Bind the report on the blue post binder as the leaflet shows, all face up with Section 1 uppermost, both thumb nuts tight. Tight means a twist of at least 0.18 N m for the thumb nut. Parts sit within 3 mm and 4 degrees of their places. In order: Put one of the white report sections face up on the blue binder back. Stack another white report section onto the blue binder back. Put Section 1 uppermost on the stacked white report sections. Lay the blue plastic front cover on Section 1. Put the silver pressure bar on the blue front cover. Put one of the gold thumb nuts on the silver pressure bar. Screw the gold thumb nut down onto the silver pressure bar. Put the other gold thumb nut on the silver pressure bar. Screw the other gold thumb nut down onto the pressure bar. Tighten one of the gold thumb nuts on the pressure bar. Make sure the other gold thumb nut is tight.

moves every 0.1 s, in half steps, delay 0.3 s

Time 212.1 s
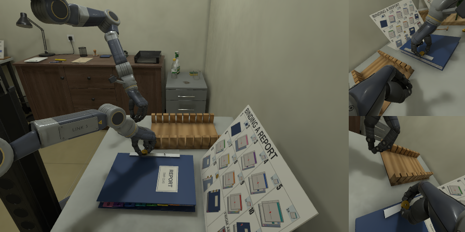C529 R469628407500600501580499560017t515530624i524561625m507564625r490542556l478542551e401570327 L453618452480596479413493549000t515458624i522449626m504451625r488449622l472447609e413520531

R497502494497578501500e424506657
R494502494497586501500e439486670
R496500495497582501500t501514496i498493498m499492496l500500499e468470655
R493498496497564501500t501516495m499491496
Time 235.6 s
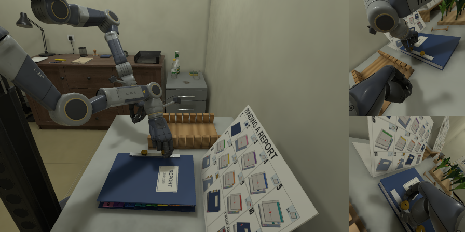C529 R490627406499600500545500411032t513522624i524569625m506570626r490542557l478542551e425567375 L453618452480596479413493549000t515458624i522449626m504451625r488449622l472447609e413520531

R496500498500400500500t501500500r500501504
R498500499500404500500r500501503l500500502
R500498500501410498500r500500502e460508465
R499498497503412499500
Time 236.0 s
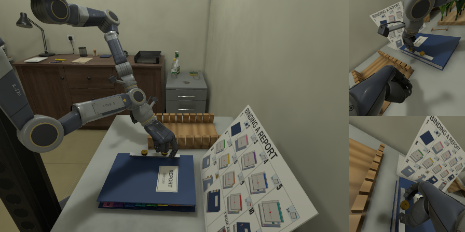C529 R489627406499600500595501468042t514518624i524575625m506576626r490541562l478540557e411575359 L453618452480596479413493549000t515458624i522449626m504451625r488449622l472447609e413520531

R500500496502414501500r500499501
R499500497501414498500l501499501e528486461
R499500497500414500500r500499501
R500502496501410503500
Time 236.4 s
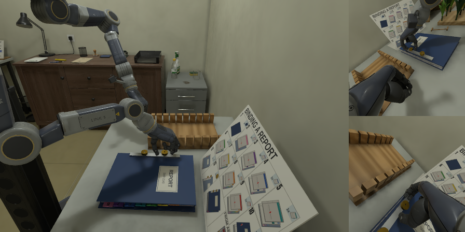C529 R489627406500600499593501536042t515518624i524575625m506576626r490541565l478540559e402578351 L453618452480596479413493549000t515458624i522449626m504451625r488449622l472447609e413520531

R498502495501402503500t500503500i500498500m500496499
R498500495501400503500t500504500i500496500m500494499
R499498497502400501500t500504500m500495500
R500494500504416502500t500504500i500496500m500496500
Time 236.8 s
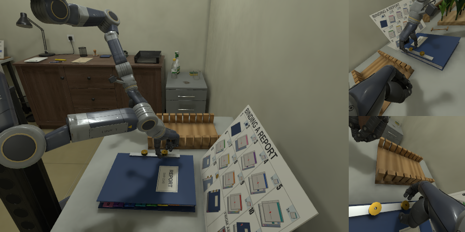C529 R489628406500600498540501592041t515519624i524575625m506575625r490540566l479539560e416570341 L453618452480596479413493549000t515458624i522449626m504451625r488449622l472447609e413520531

R499494502504440502500t500503500i500496500
R499494502502462501500t500503500i500499500
R498496499500478500500t500501500i500499500m500498500
R499498497500490500500t500504500i500496500m500496500
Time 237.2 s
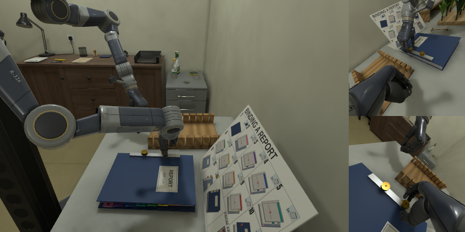C529 R490628406500600500483500599031t515523624i524570625m506569625r490540566l479539560e430562343 L453618452480596479413493549000t515458624i522449626m504451625r488449622l472447609e413520531

Rm500496500
Rt500504500i500496500m500496500
R496498498t500504500i500496500m500496500
R496498498500506500500t500499500i500496500m500496500
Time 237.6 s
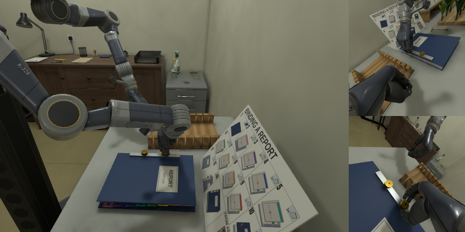C529 R490627406500600500469500595023t515527624i524566625m506565625r490540566l479539560e436558347 L453618452480596479413493549000t515458624i522449626m504451625r488449622l472447609e413520531

R496498498500514500500t500503499i500499499m500499499
R496500498500528500500t501511497i499497499m500496498r500500498l500501498
R497500496500544500500t502519495i498494498m500493497r500500497l500500497
R496500498498570499500t503520494i498492498m500491496r500500497l501500497
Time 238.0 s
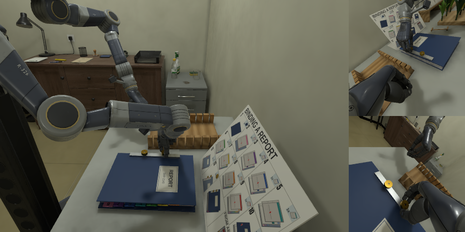C529 R490627406500600500472500596021t515527624i524564625m506563626r490540566l479539560e435558347 L453618452480596479413493549000t515458624i522449626m504451625r488449622l472447609e413520531

R496500498498592499500i499491497m500490496r500500497l501500497e421546473
R498500499500598500500r500500497
R497500501502596501500r500500497l500500498
R497498501501594498500r500500497l500500498
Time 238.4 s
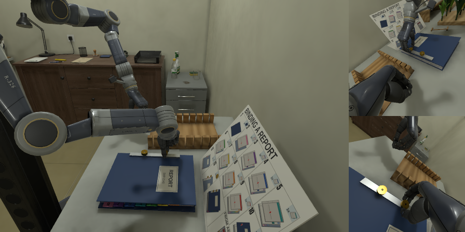C529 R490627406500600499515501599017t515531624i523564625m506563625r490540563l479539556e425565342 L453618452480596479413493549000t515458624i522449626m504451625r488449622l472447609e413520531

R499498502499592497500
R499498502500592500500r500501497l500501498e452526558
R499498502500594500500e468518567
R500498500498596499500e492508560
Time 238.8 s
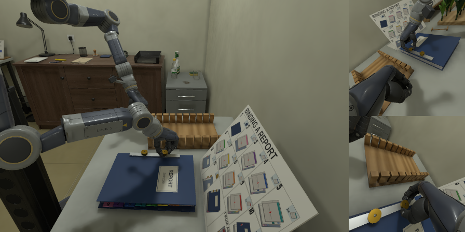C529 R489627406500600500578500563017t515530624i524563625m507563625r491540559l479539554e408574343 L453618452480596479413493549000t515458624i522449626m504451625r488449622l472447609e413520531

R498498499498596499500i498492498r499501499l500501499
R500498500498596499500
R500498500498600499500
R500498500498604499500t504519494r500502499l500501499
